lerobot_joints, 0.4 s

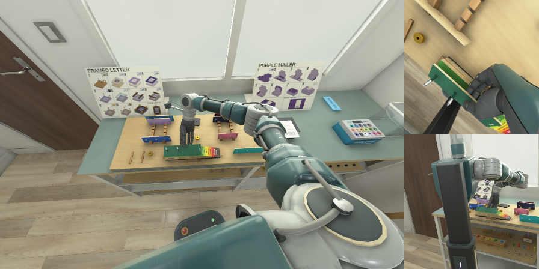R joints 62 27 -80 66 99 -87 45, 474 -39 865, -87 31 -39, 44 9 -89, 9, tips 15 35 125, 21 61 125, 4 57 126, -13 54 121, -27 56 109. Torso joints 757. Base. Head -18 56. Camera 122 -25 1466, 53 -17 -83, -31 -95 0
{"j1.pos": 62.0, "j2.pos": 26.9, "j3.pos": -80.3, "j4.pos": 65.5, "j5.pos": 98.6, "j6.pos": -86.7, "j7.pos": 45.4, "grip.pos": 9, "thumb_x.pos": 14.8, "thumb_y.pos": 35.0, "thumb_z.pos": 124.7, "index_x.pos": 20.6, "index_y.pos": 60.5, "index_z.pos": 125.4, "middle_x.pos": 4.3, "middle_y.pos": 57.2, "middle_z.pos": 125.7, "ring_x.pos": -13.0, "ring_y.pos": 54.4, "ring_z.pos": 121.4, "little_x.pos": -27.2, "little_y.pos": 55.8, "little_z.pos": 109.0, "t1.pos": 757.0, "forward.pos": 0.0, "left.pos": 0.0, "turn_left.pos": 0.0, "pan.pos": -18.3, "tilt.pos": 56.0}

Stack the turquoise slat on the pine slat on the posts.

{"j1.pos": 63.7, "j2.pos": 26.8, "j3.pos": -79.8, "j4.pos": 64.6, "j5.pos": 97.9, "j6.pos": -87.4, "j7.pos": 45.0, "grip.pos": 15, "thumb_x.pos": 14.8, "thumb_y.pos": 32.0, "thumb_z.pos": 124.7, "index_x.pos": 20.6, "index_y.pos": 63.5, "index_z.pos": 125.4, "middle_x.pos": 4.3, "middle_y.pos": 61.2, "middle_z.pos": 125.7, "ring_x.pos": -13.1, "ring_y.pos": 61.4, "ring_z.pos": 121.4, "little_x.pos": -27.2, "little_y.pos": 62.8, "little_z.pos": 109.0, "t1.pos": 757.1, "forward.pos": 0.0, "left.pos": 0.0, "turn_left.pos": 0.0, "pan.pos": -18.2, "tilt.pos": 56.0}
